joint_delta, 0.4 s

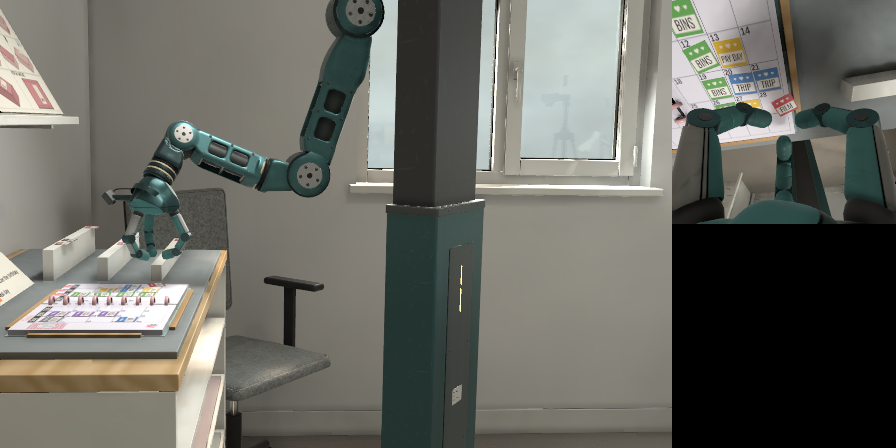R joints -44 11 102 26 -81 141, 340 313 934, 0 0 -100, -7 -100 0, 30, tips 0 -24 137, 20 11 137, -20 11 137. Torso joints 794. Base. Camera -799 1478 1205, 52 -84 -12, -85 -53 2

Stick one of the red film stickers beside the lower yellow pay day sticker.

R561497429614528453512t500495500i506503500m494503500 B500500500
